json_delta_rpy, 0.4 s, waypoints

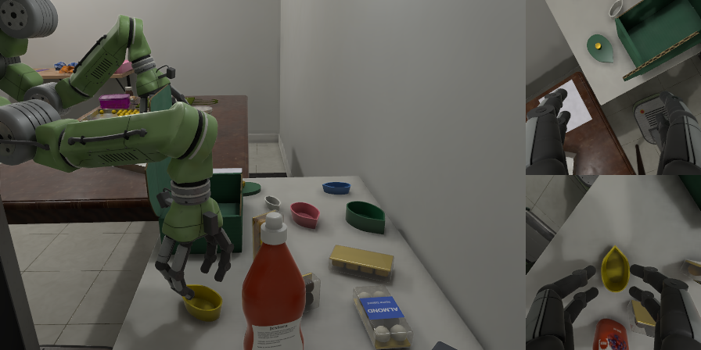R 601 -334 66, 0 0 -100, 64 77 0, 47, tips 18 -32 147, 18 31 146, -18 31 146, -18 -31 146. L 431 194 207, 34 0 -94, -43 -89 -16, 126, tips 18 74 147, 18 -74 147, -18 -74 147, -18 74 147. Base. Camera 737 -909 473, -4 93 -36, 100 4 -1

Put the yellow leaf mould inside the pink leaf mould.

{"right": {"position": {"x": 4.1, "y": 2.2, "z": -26.9}, "rotation": {"roll": -0.3, "pitch": -0.4, "yaw": 0.1}, "thumb": {"thumb_x": 0.0, "thumb_y": 1.1, "thumb_z": 0.0}, "index": {"index_x": 0.0, "index_y": 0.3, "index_z": 0.0}, "middle": {"middle_x": 0.0, "middle_y": 0.3, "middle_z": 0.0}, "ring": {"ring_x": 0.0, "ring_y": -0.3, "ring_z": 0.1}}, "left": {"position": {"x": -0.4, "y": -0.1, "z": 0.6}, "rotation": {"roll": 0.0, "pitch": -0.1, "yaw": 0.0}}}
